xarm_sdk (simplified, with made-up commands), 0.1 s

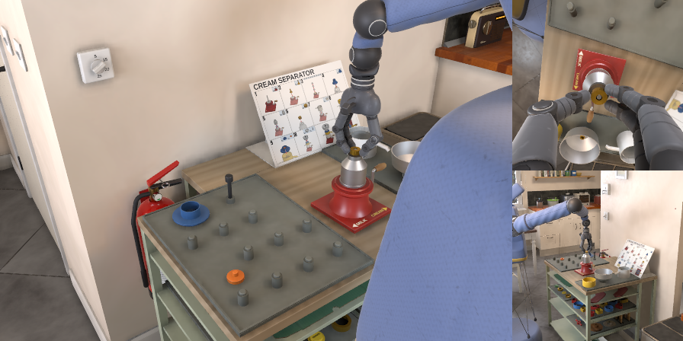R 702 -186 216, 0 0 -100, 92 40 1, 24, tips 0 -24 177, 15 21 178, -15 23 178. Base. Camera -289 521 849, 80 -33 -51, -39 -92 -3
arm.set_servo_cartesian([701.8, -185.7, 216.0, 179.7, -0.1, 113.8])
arm.set_gripper_position(132)
arm.move_thumb(0.0, -23.8, 176.8)
arm.move_index(15.2, 21.4, 177.6)
arm.move_middle(-15.2, 23.4, 177.5)
base.move(0.0, 0.0, 0.0)

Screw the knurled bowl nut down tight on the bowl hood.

arm.set_servo_cartesian([703.1, -186.9, 216.4, 179.6, 0.0, 139.0])
arm.set_gripper_position(166)
arm.move_thumb(0.0, -27.4, 175.9)
arm.move_index(15.2, 25.2, 177.6)
arm.move_middle(-15.2, 25.2, 177.5)
